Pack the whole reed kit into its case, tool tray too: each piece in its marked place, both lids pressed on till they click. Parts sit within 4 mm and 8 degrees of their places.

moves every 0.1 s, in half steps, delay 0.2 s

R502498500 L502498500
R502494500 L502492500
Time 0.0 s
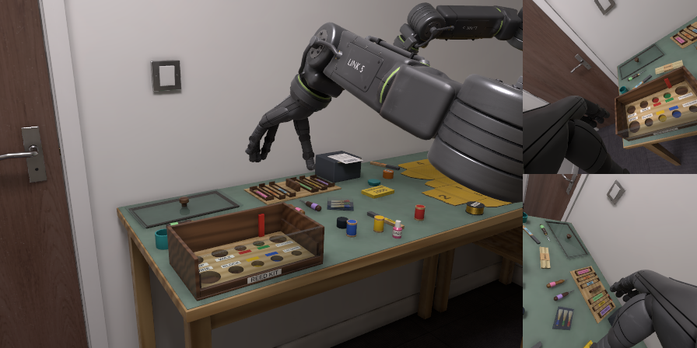C518 R578538545500600500420500560081t513490603i518589604m503590605r489590602l476588586e671498547 L511550431500600500580500440080t513510603i518411604m503410605r489410602l476412586e555521347

R502480498e498482500 L502480500e500480502
R504462498e498464500 L504460498e500464502
R504444498e498448500 L504444498e500448502
R504438498e498444500 L504438498e500442502
R502440500e498446500 L502440500e498442504
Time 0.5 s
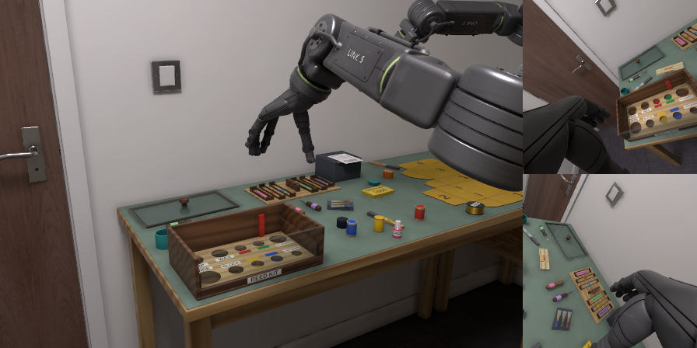C518 R578533545500600500420500560081t513490603i518589604m503590605r489590602l476588586e672493547 L511545431500600500580500440080t513510603i518411604m503410605r489410602l476412586e555516347

R502452500e498450502 L502450500e498446502
R502470500e498462502 L502468500e500462500
hold
hold
hold
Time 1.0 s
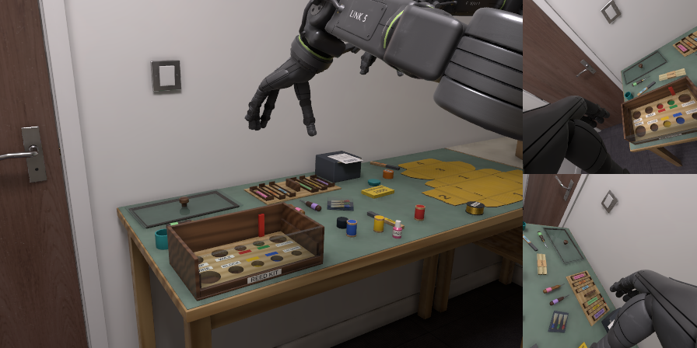C518 R578524545500600500420500560081t513490603i518589604m503590605r489590602l476588586e671484547 L511535431500600500580500440080t513510603i518411604m503410605r489410602l476412586e555506347

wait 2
Li501500500r500513501l500504502
Li502500500m501500500r500537494l502524506
Lm502500500r502553471l505549493
Lr502540456l506550469
Lr502519464l504528462
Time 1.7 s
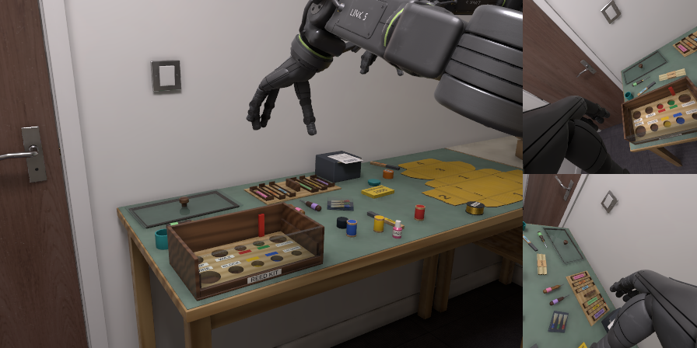C518 R578524545500600500420500560081t513490603i518589604m503590605r489590602l476588586e671484547 L511535431500600500580500440080t513510603i519411604m504410605r489436600l477428591e555506347

Ll501507474
Lr500500497l500499488
Lr500500496
hold
Ri501500500r500487501l500496502 Lr500499497
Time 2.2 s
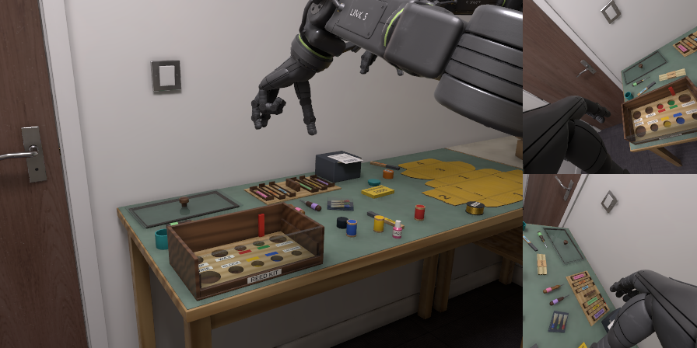C518 R578524545500600500420500560081t513490603i518589604m503590605r489590602l476588586e671484547 L511535431500600500580500440080t513511603i520411604m505410605r491467559l482467552e555506347

Ri502500500m501500500r500463494l502476506 Lr500500499
Rm502500500r502447471l505451493
Rr502459456l506450469
Rr502483463l504472462
Rr501497483l501493471
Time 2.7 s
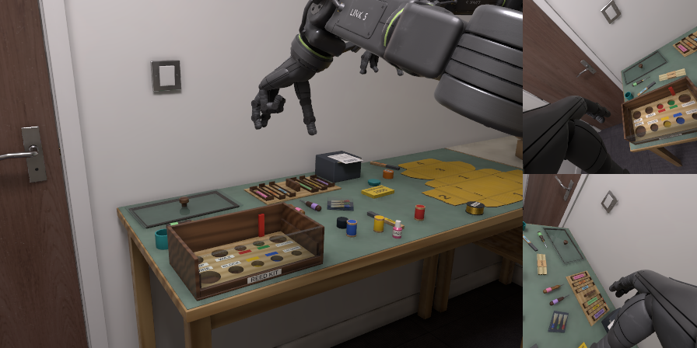C518 R578524545500600500420500560081t513490603i520589604m505590605r490542586l479549587e671484547 L511535431500600500580500440080t513511603i520411604m505410605r492466556l482467550e555506347

Rl500500490
Rr500500496l501500496
R502500496496500502500l500501498
R497506486488502505500
R493512467471506510500
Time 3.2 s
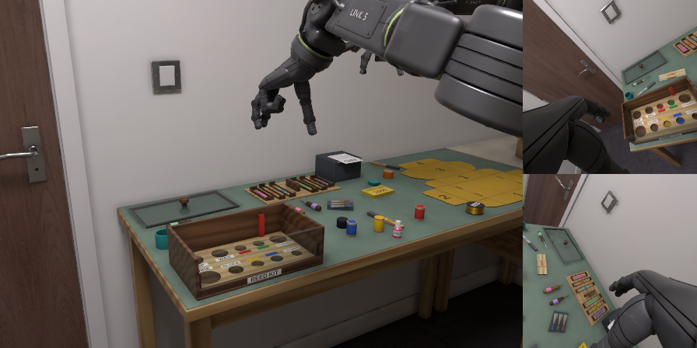C518 R578524545500600500420500560081t513489603i520589604m505590605r492534557l482532551e671484547 L511535431500600500580500440080t513511603i520411604m505410605r492467556l482467550e555506347

R484518447449512514500e497514508
R478516426426520518500e497518510
R472510407404528520500e497526514
R469494395382538522500e498536518
R463474394360550518500e500544520
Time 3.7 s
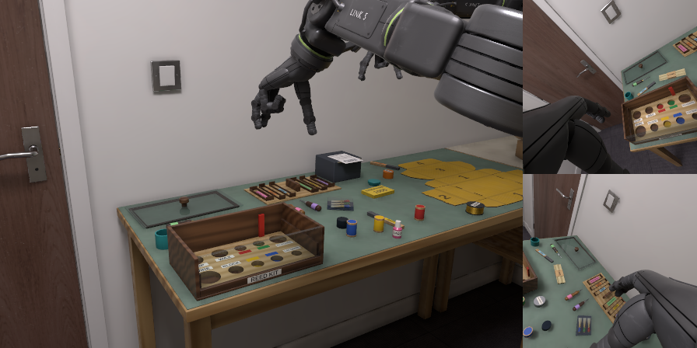C518 R574527534490595469424513564081t513489603i520589604m505590605r492534555l482533550e671487549 L511535431500600500580500440080t513511603i520411604m505410605r492467556l482467550e555506347

R460448408340560513500e502548520
R453424436323572503500e504554520
R450408476308580492500e508556521
R450408526295586481500e510562521
R451424578284588470500e514562519
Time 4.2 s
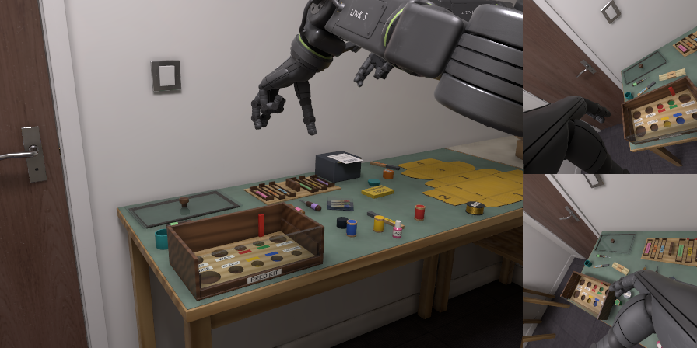C518 R564516513455520413445571544081t513489603i520589604m505590605r492534555l482533550e672496553 L511535431500600500580500440080t513511603i520411604m505410605r492467556l482467550e555506347

R459458627276590461500e517566517
R470506660273590455500e519562514
R489558674273588451500
R510608667277588449500
R532646645285586450500e526552506
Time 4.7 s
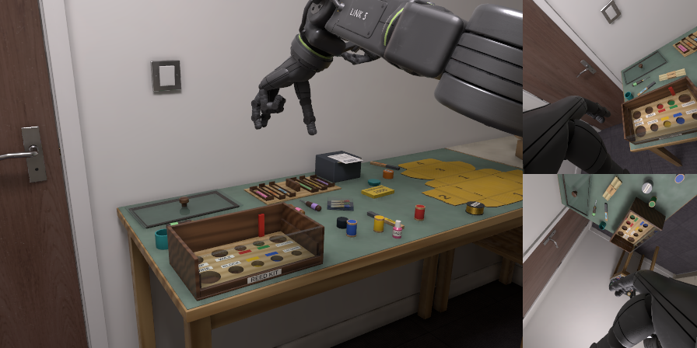C518 R553503536412452502461568438081t513489603i520589604m505590605r492534555l482533550e675509556 L511535431500600500580500440080t513511603i520411604m505410605r492467556l482467550e555506347

R551672613298586449500e526548504
R568688580312586448500e518550504
R578692549328588445500e512540501
R586686523348588443500
R588664499372582443500
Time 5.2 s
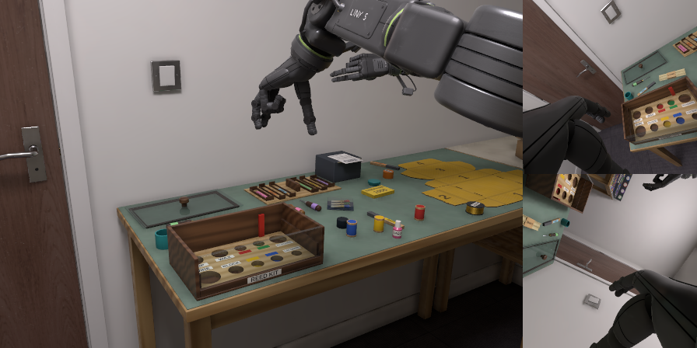C518 R561539565439550561422477442081t513489603i520589604m505590605r492534555l482533550e680519557 L511535431500600500580500440080t513511603i520411604m505410605r492467556l482467550e555506347

R584632483396570447500 L502500498
R572598474417556455500
R556570475441542465500
R538542481462528477500
R521520488
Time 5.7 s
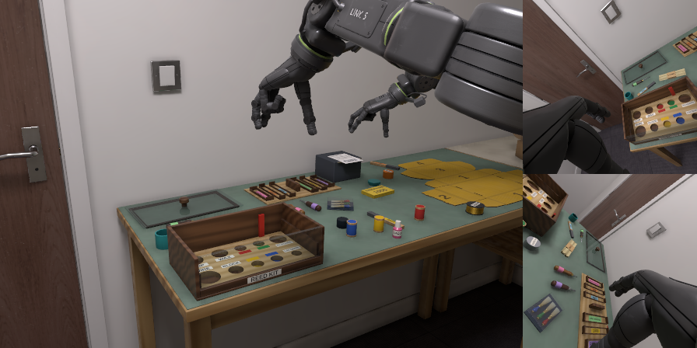C518 R580571563492599512401490511081t513489603i520589604m505590605r492534555l482533550e681523557 L511535431500600500580500440080t513511603i520411604m505410605r492467556l482467550e555506347

R510506495492506495500
hold
hold
hold
hold
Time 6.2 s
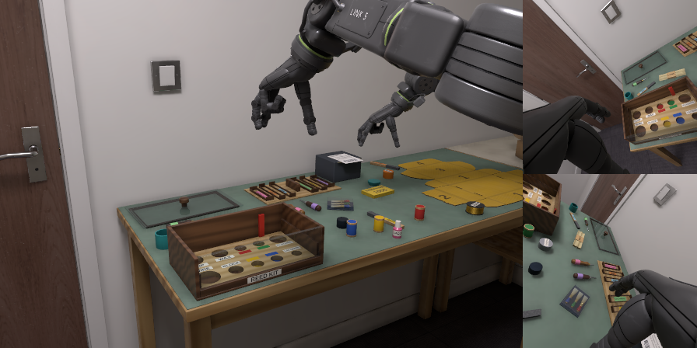C518 R584575560500600500402500521081t513489603i520589604m505590605r492534555l482533550e682523557 L511536431500600500580500440080t513511603i520411604m505410605r492467556l482467550e555506347

R500498498
R502496498
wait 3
R489514507504498498500t500502501i500496501m500498500
R474530518506496499500t500507501i500490501m500493500
R457552533510494499500t500511501i500486501m500488500
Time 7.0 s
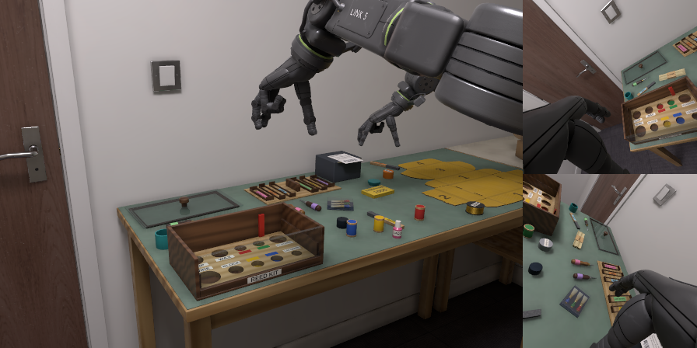C518 R584575561500600500402500520081t513490603i520588605m505589605r492534555l482533550e681523557 L511535431500600500580500440080t513511603i520411604m505410605r492467556l482467550e555506347

R444564541512492499500t500512501i500488500m500488500
R438572547514492499500t500512500i500490500m500488500
R436574547514492499500t500510500i500496500m500494500
R440568543514492499500t500504500i500497500m500495500
R449560538512492499500t500503500m500498500
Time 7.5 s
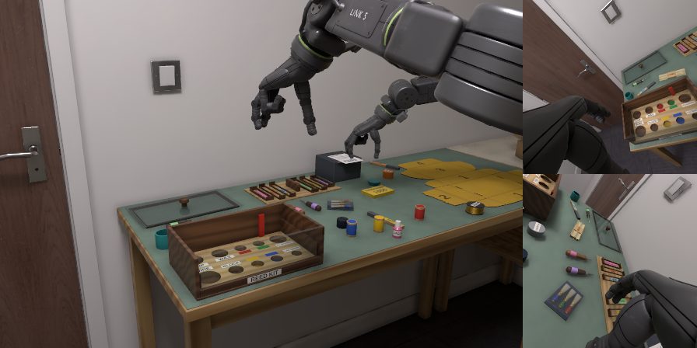C518 R572588569501600508401500515053t513507605i520571606m505573605r492534555l482533550e668529556 L511536431500600500580500440080t513511603i520411604m505410605r492467556l482467550e555506347

R468538525t500513499i500493500m500493499r500500499l500500499
R485518513506498501500t500502500i500499500m500498500r500499500l501500500
Rt501513498i500493499m500492499r500500499l501500499
Rt500495500i500503500m500501500r500500501l500500501
Ri500503500
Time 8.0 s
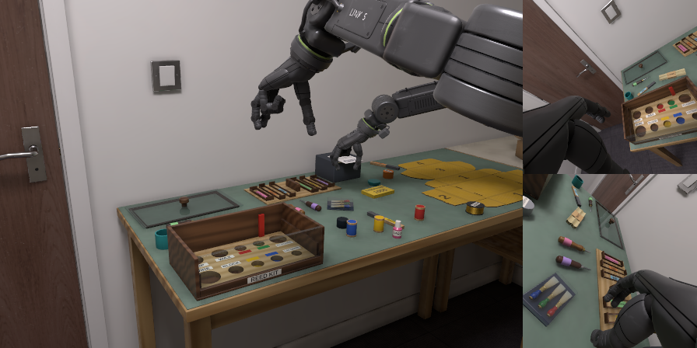C518 R565596575502599513401500512039t513515604i520566605m505567605r492534555l482533550e659533555 L511536431500600500580500440080t513511603i520411604m505410605r492467556l482467550e555506347

hold
hold
B501497498
Rt500499500 B503486493
B506472486
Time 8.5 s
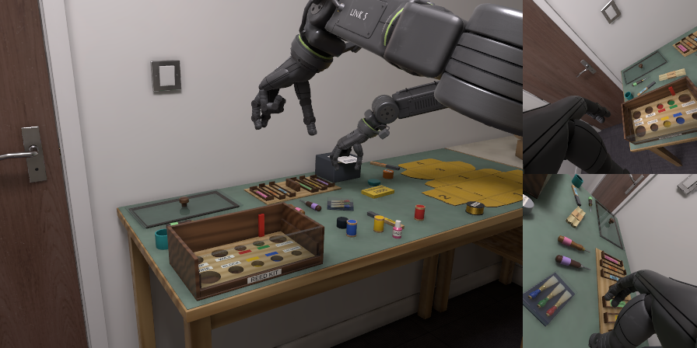C518 R565596575502599514401500512046t513511604i520569605m505568605r492534556l482533550e659533555 L511536431500600500580500440080t513511603i520411604m505410605r492467556l482467550e555506347

B508458479
B510448473
B511441470
B511440470
B510444472
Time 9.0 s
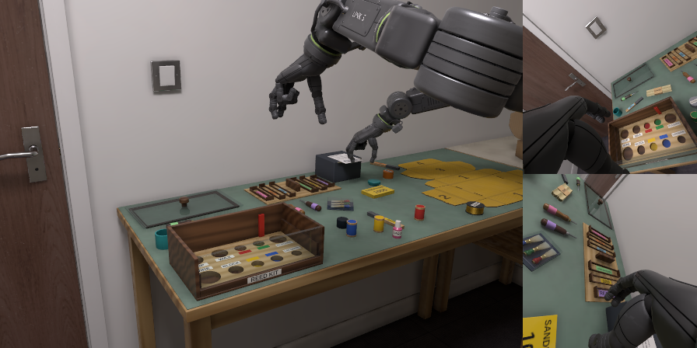C518 R588597603503599513402500520046t513510604i520569605m505568605r492534556l482533550e679533574 L522535464500600500575500434080t513511603i520411604m505410605r492467556l482467550e558505376

B509452475
B507463481
B504477488
hold
hold
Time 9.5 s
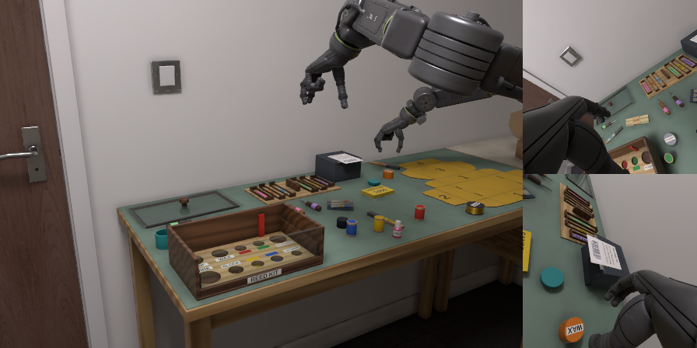C518 R613597629504599513404500527046t513510604i520569605m505568605r492534556l482533550e701533593 L537535496500600499570500428080t513511603i520411604m505410605r492467556l482467550e566506404

hold
hold
hold
hold
hold
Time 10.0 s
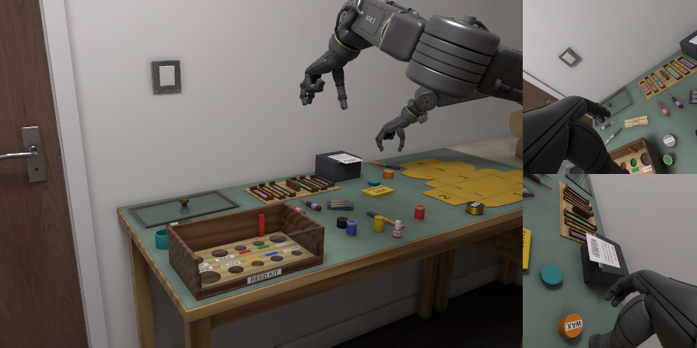C518 R612596627504599514404500527046t513510604i520569605m505568605r492534556l482533550e701533593 L536536494500600500570500428080t513511603i520411604m505410605r492467556l482467550e565506404

hold
hold
R499524492
R497550490
R499572492
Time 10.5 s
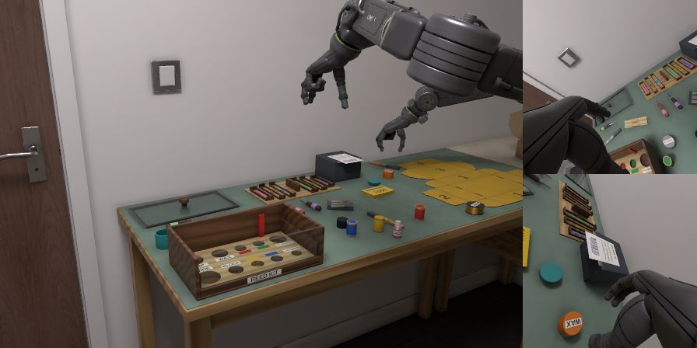C518 R612597627504599514404500527046t513510604i520569605m505568605r492534556l482533550e701533593 L536536494500600500570500428080t513511603i520411604m505410605r492467556l482467550e565506404

R500574496
R502566498
R502556498
R502546498
R502536498
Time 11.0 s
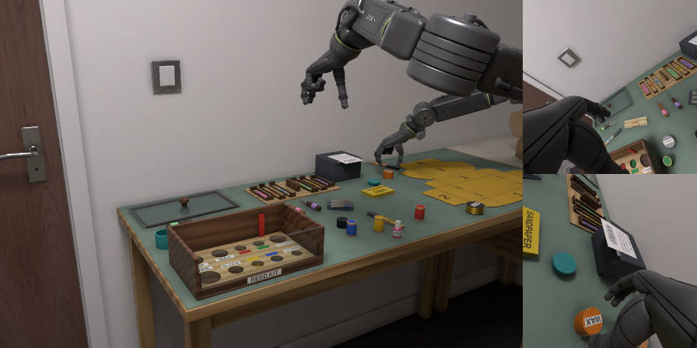C518 R612612627504599513404500527046t513510604i520569605m505568605r492534556l482533550e698541591 L536536495500600500570500428080t513511603i520411604m505410605r492467556l482467550e565506404

R502522498
R502510498
hold
hold
hold
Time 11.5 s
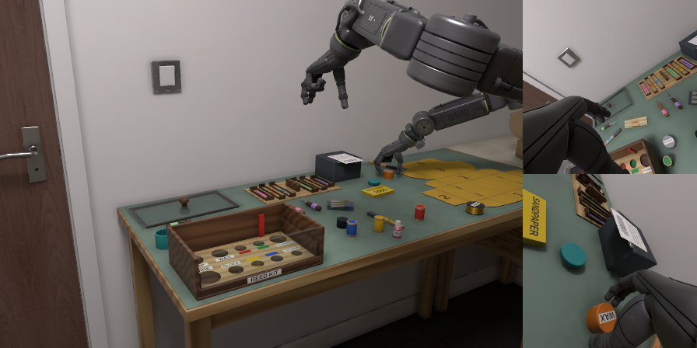C518 R612617626504599513404500527046t513510604i520569605m505568605r492534556l482533550e696543590 L536536495500600500570500428080t513511603i520411604m505410605r492467556l482467550e566506404

R502500498t500506500i500495500m500495500 L519514508500502500500t500495501i500508501m500506500
Rt500511500i500489500m500489500 L539532519500504500500t500489501i500514501m500511500
Rt500504500i500498500m500499500r500500499l501500499 L563554533500506500500t500489501i500514501m500512500
R502500500t500509499i500496500m500497500r500500498l501500498 L581570543500508500500t500488500i500511500m500512500
Rt501513497i500495499m500495498r500500497 L590578548500510500500t500488500i500511500m500512500
R502498500t501515496i499492498m500492498l500500498 L594582550500510500500t500488500i500510500m500512500
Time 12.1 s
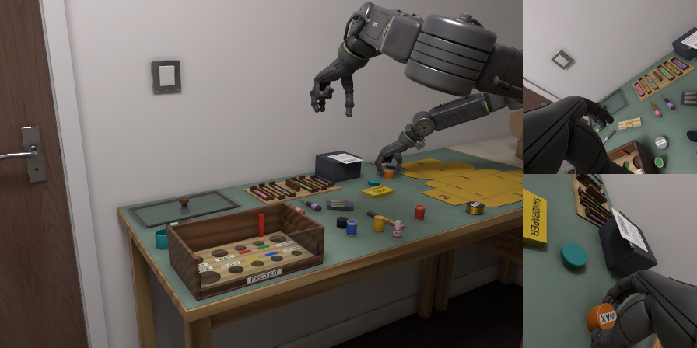C518 R612617626504599513404500527034t513517604i520563606m505564605r492534555l482533550e696544590 L544543499500600500568500426060t513498605i520427606m505424605r492467556l482467550e564506406

R502490498i499493498m500491498r500500498l500500498 L594582550502510500500t500495500i500504500m500505500e473500560
R502480498t500508499i499496499m500494499r500500498 L596582550502510498500t500496500i500503500m500505500e470502572
R502474498r500500498l501500498 L596582548502510498500t500497500
R502468498r500500498 L594582548500510498500t500496500m500503500
R502458498t500510498r500500498l500500498e507476507 L594582548500510500500i500503500r500500499l500500499
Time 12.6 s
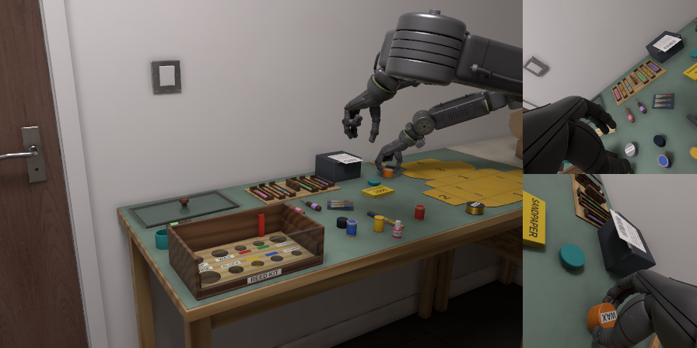C518 R612615627504599513404500527030t513519604i520561605m505562605r492534552l482533547e697542590 L564561510500600500562500422039t513487605i520436606m505435605r492467556l482467550e559505419

R500448498e505470508 L594582550502510500500t500492499i500505499m500504499r500500498l500500498
R502458498r500500498l500500498 L594582550502510500500t500499500i501500500m500501500r500499500l501500500
L594582550502510498500i500498500l500500501
L594582548502510498500m500498500r500500501l500500501
R500496498 L594582548502510498500m500499500e511546635
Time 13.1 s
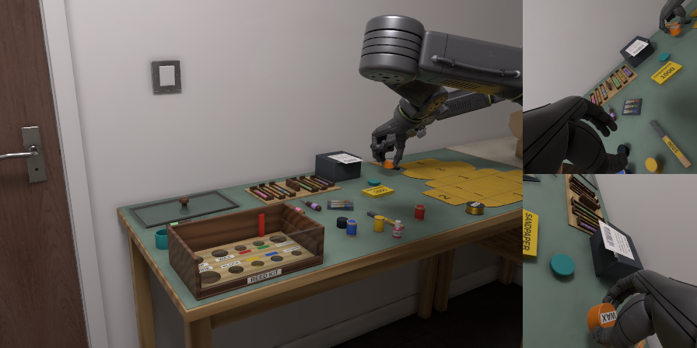C518 R612607627504599514404500527030t513519604i520561605m505562605r492533549l482533544e699538592 L584579521500600500556500417032t513483604i520438605m505438605r492466555l482467550e554508445

Rr500501499l500501499 L592582548500510500500e522544638
L592580548500510500500e531550631
L585574543500508500500e535560611
L573562538502508500500e533558585
Rr499501499l500501500 L546540524
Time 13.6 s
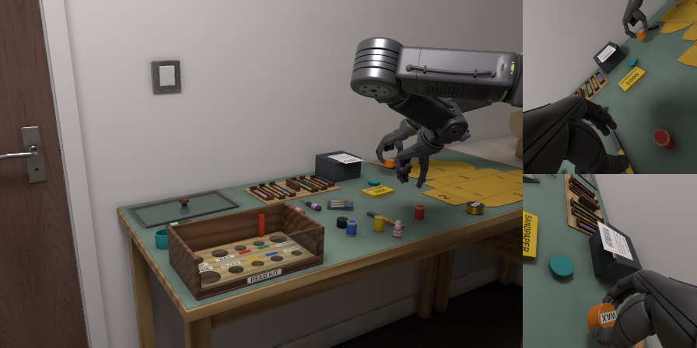C518 R612607627504599513404500527030t513519604i520561605m505562605r492534548l482534543e699538592 L603596532500600499550499414034t513484605i520437605m505437605r492466556l482467550e559518473

L523518510
hold
L500500496
hold
hold
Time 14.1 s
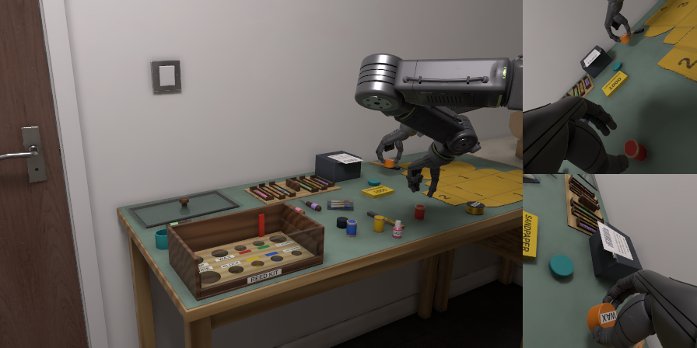C518 R612607627504599513404500527030t513519604i520561605m505562605r491535547l482535543e699538592 L609602535500600500549500413034t513484605i520437605m505437605r492466556l482467550e562524480

hold
hold
hold
L500498496
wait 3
L500520502
L502538504
L502552504
L502550500e505532506
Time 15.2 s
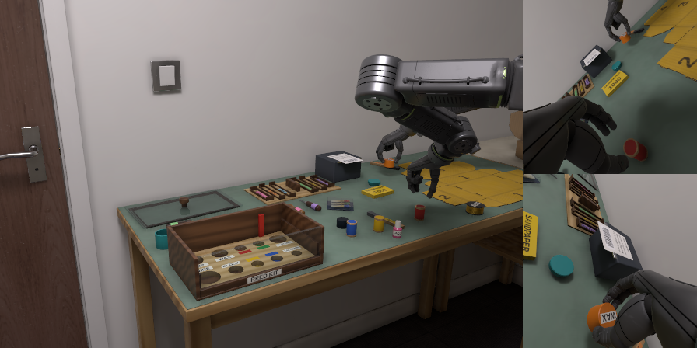C518 R612607627504599513404500527030t513519604i520561605m505562605r491535547l482535543e699538592 L609604535500600500549500413034t513484605i520437605m505437605r492466556l482467550e562526480

L500544498e507526507
L500536498
L500524498
hold
hold
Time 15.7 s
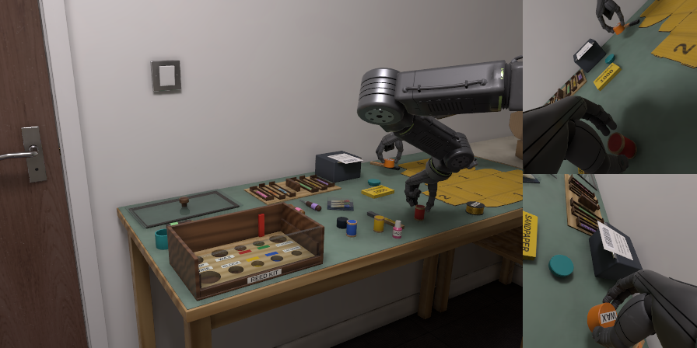C518 R612607627504599513404500527030t513519604i520561605m505562605r491535547l482535543e699537592 L609613536500600500548500413034t513484605i520437605m505437605r492466556l482467550e564532481

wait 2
L500500496t500494500i500506500m500505500
Lt500489500i500511500m500511500
Lt500496500i500502500m500501500
L500500498t500491498i500504499m500504499r500500498l500500498
Lt501486496i499506498m500505498l501500498
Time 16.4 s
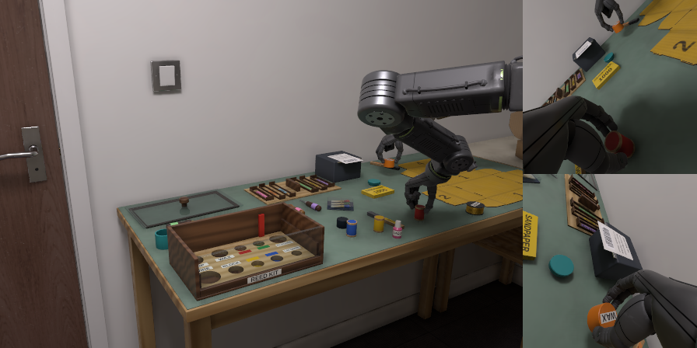C518 R612607627504599513404500527030t513519604i520561605m505562605r491535547l482535543e699537592 L609614535500600500549500413022t513478605i520443606m505443605r492466556l482467550e564532481

L500498498t501486496i499508498m500507498r500500497
L502490498t501487496i499508498m500507498l501500498
L500480498r500500498
Ri500497500m500494498r500501500 L496468496r500500498l500500498
L487458491500496498500r500500498l500500498
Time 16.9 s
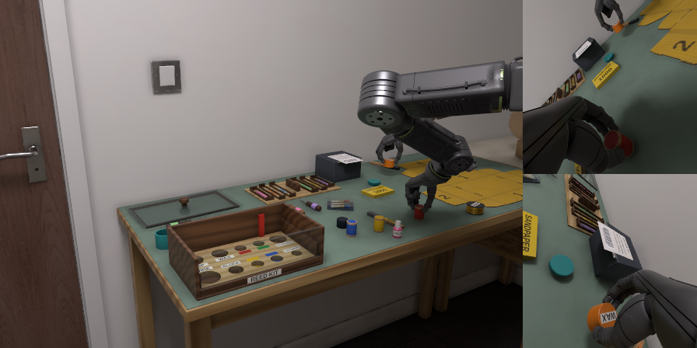C518 R612607627504599513404500527030t513519604i520561605m505562605r491535547l482535543e699537592 L609613536500600500548500413019t513475604i520443605m505443605r492467553l483467547e564532481

L456452478500486498500e477458462
L423452465500476500500r500500498l500499498e467454437
L398458453500468500500e463458415
L386462448500464500500e464464403
L382466446500462500500t502487496r500499498l500499499e472464401
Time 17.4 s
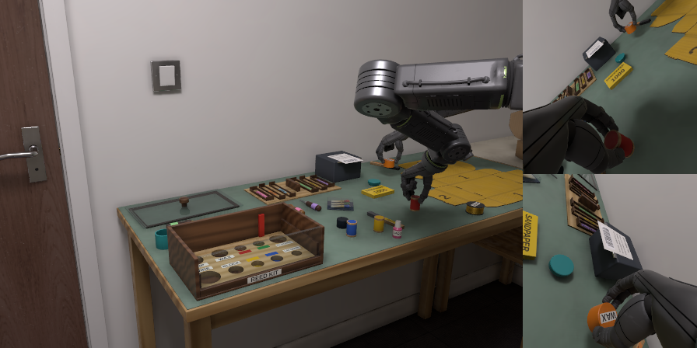C518 R612607627504599513404500527030t513519604i520561605m505562605r491536547l482535543e699538592 L600605532500600500556500417019t513475604i520443605m505443605r492467550l482467545e558524471

L382468446500462500500
L382470446500462502500
L382470448500462502500
L382470448500462502500e495476411
L382470448500464500500r500499499l500499499e501478416
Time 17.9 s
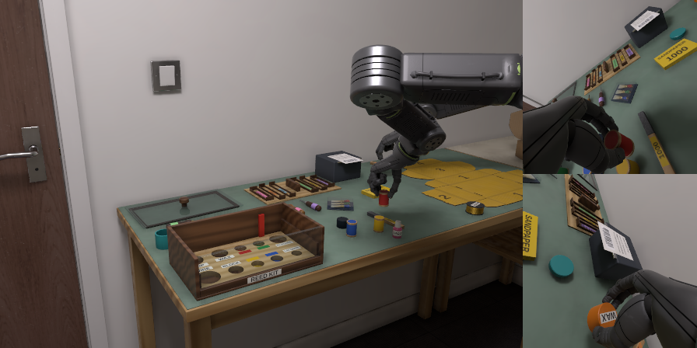C518 R612607627504599513404500527030t513519604i520561605m505562605r491536547l482535543e699537592 L575598521501600501576500435019t513475604i520443605m505444605r492466548l482465543e553518449

L382470446498464500500e504478424
L382470446498462500500e508488434
L382470446500462502500e509492445
L384470448500462502500e508494451
L384470448500464502500
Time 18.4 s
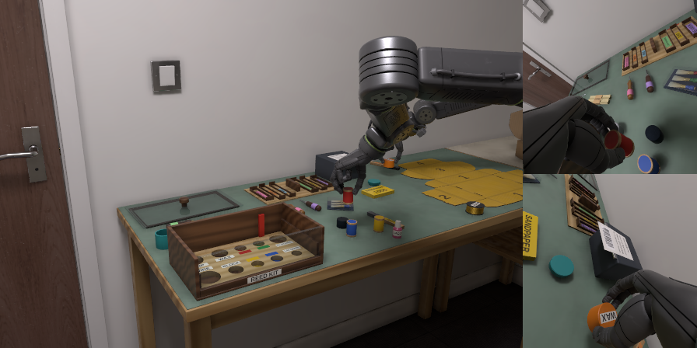C518 R612607627504599513404500527030t513519604i520561605m505562605r491536547l482535543e699538592 L550592510501600500591499459019t513475604i520443605m505444605r492465547l482464543e554514432

L382472448500462500500e507508464
L382480446500462500500
L380488446500462502500
L380494446500462502500
L380498448500462502500
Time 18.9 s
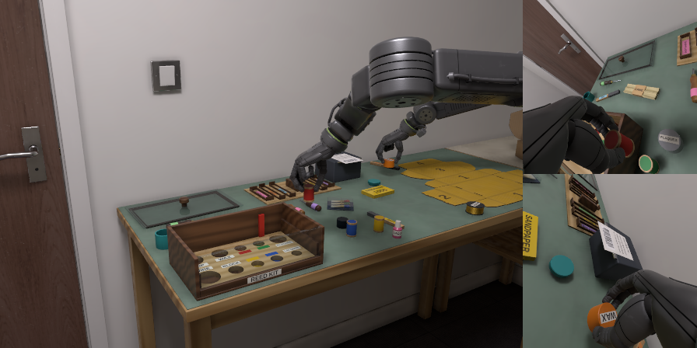C518 R612607627504599513404500527030t513519604i520561605m505562605r491536547l482535543e699538592 L524587499501600501599499485019t513475604i520443605m505444605r492465547l482464543e556515424

L380502448500462502500
L384506448498462502500e491506537
L394508453498466502500e490502545
L409508460500470502500
L440504475
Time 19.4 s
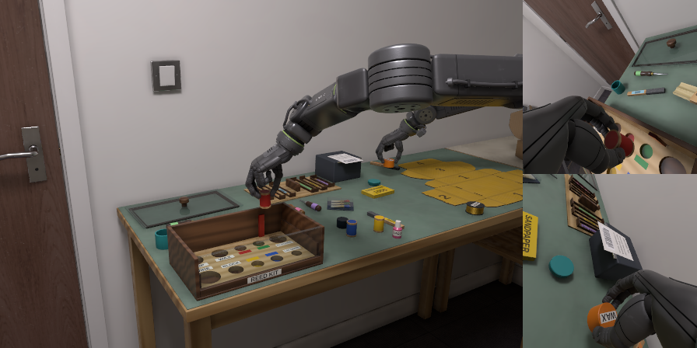C518 R612607626504599513404500527030t513519604i520561605m505562605r491536547l482535543e699538592 L498587488501600501599499513019t513475604i520443605m505444605r492465547l482464543e555516428

hold
L494500496
hold
hold
hold
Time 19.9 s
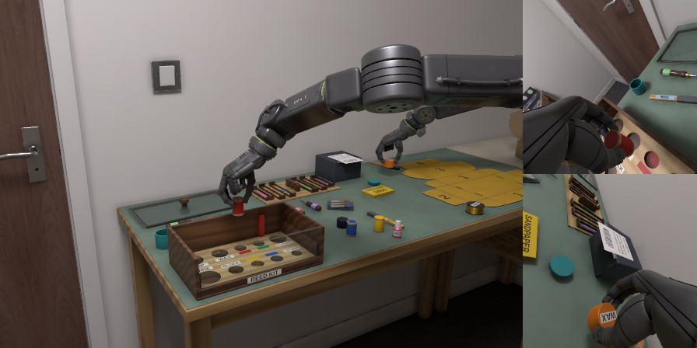C518 R612607626504599513404500527030t513519604i520561605m505562605r491536547l482535543e699538592 L488588484500600501597499523019t513475604i520443605m505444605r492465547l482464543e554517431

hold
hold
L504498502
L506498502
hold
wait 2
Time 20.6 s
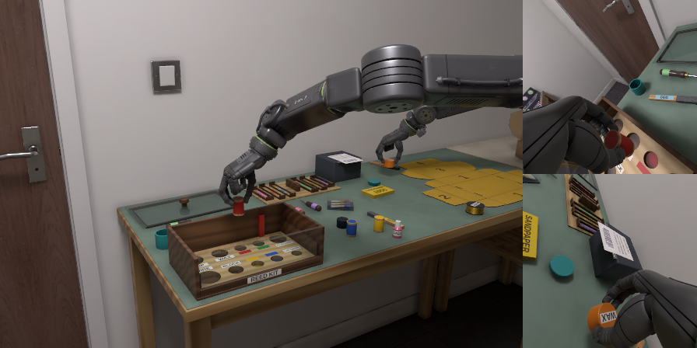C518 R612607627504599513404500527030t513519604i520561605m505562605r491536547l482535543e699538592 L488588484500600501597500523019t513475604i520443605m505444605r492465547l482464543e554517431

L504518500
L506540501498498500500
L506558501
L504564500t501488497m499507497r499499500
L502566498500500502500
L504564498
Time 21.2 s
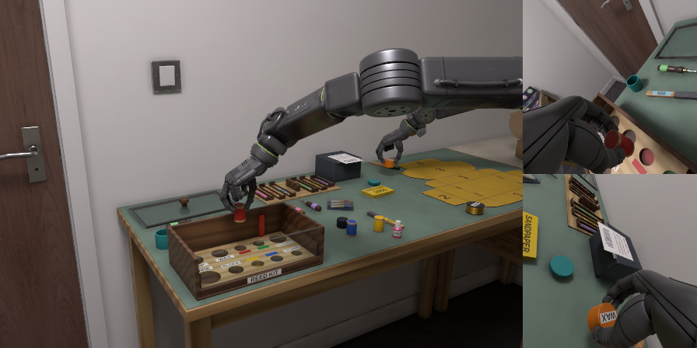C518 R612607627504599513404500527030t513519604i520561605m505562605r491536547l482535543e699538592 L489595485500600500597500524019t513475604i520443605m505444605r492465547l482464543e554521434

L502556498e500536518
L504546498
L502528500
hold
hold
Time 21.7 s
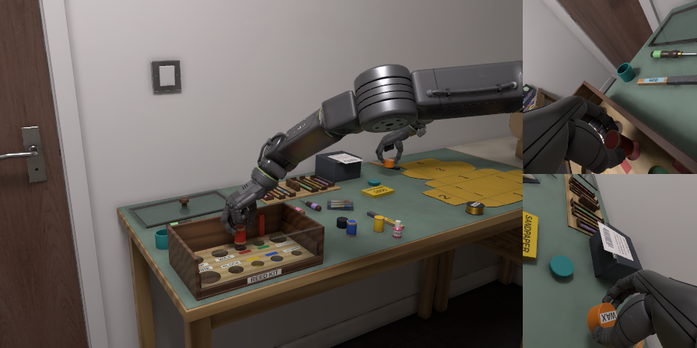C518 R612607627504599513404500527030t513519604i520561605m505562605r491536547l482535543e699538592 L489608485500600500597500524019t513476604i520444605m504444604r491464547l482464543e553527437

hold
hold
Lt500487496
L502498496
hold
hold
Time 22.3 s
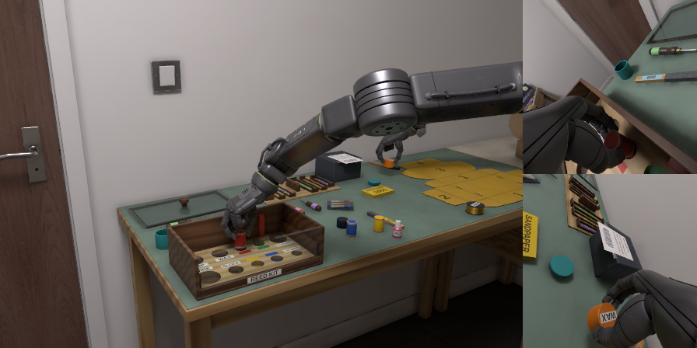C518 R612607627504599513404500527030t513519604i520561605m505562605r491536547l482535543e699538592 L489609485500600500597500524019t512476604i520444605m504444604r491464547l482464543e553527438

hold
L502498502
L502500504500500498500
L504506504
L504512500
L504516500
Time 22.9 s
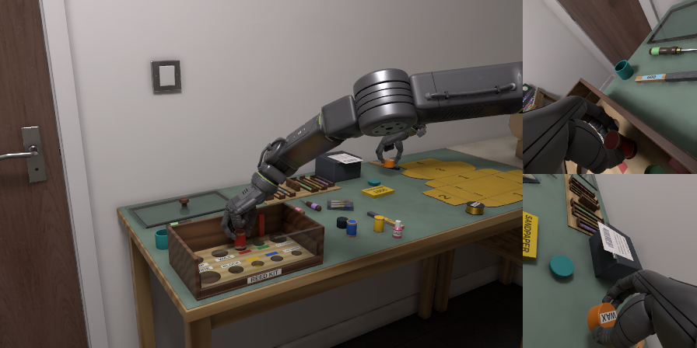C518 R612607627504599513404500527030t513519604i520561605m505562605r491536547l482535543e699538592 L489609485500600500597500524019t512476604i520444605m504444604r491464547l482464543e553528438

L502516498
L502512500
hold
hold
L502498498
